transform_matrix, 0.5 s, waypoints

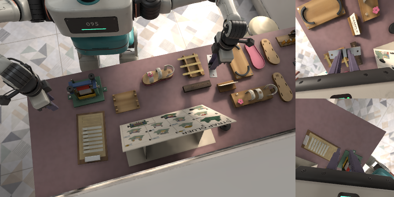R 436 -180 175, 0 0 -100, -89 -45 0, 34. L 269 529 123, 0 1 -100, 100 -3 0, 22. Base. Camera 727 152 999, -33 6 -94, 8 100 4
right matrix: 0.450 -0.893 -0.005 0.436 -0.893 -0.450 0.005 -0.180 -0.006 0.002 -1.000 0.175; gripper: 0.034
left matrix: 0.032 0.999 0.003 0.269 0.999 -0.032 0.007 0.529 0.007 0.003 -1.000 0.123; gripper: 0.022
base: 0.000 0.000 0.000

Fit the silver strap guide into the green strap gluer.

right matrix: 0.450 -0.893 0.004 0.552 -0.893 -0.450 -0.003 -0.225 0.004 -0.002 -1.000 0.163
left matrix: 0.341 0.940 0.005 0.287 0.940 -0.341 -0.003 0.386 -0.001 0.006 -1.000 0.137; gripper: 0.016
